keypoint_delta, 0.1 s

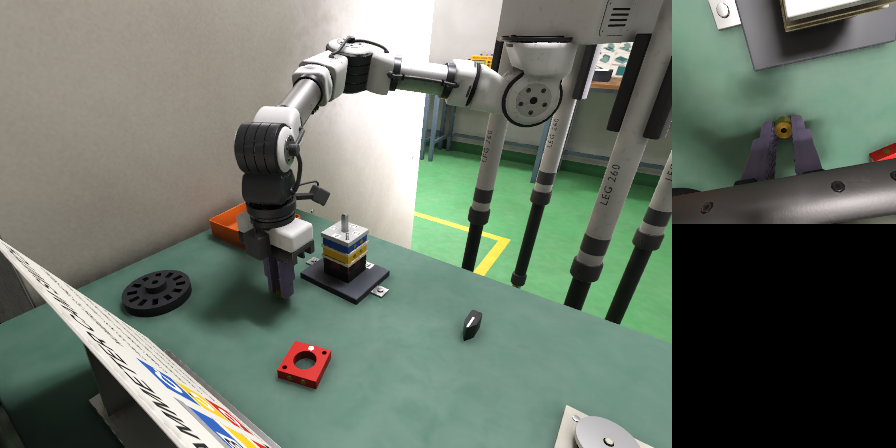R -92 366 478, 1 100 0, 80 -1 -60, 17. Base. Camera 390, -1 47 88, 100 1 0

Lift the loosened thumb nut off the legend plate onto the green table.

R500508500513500490487500510 B500500500
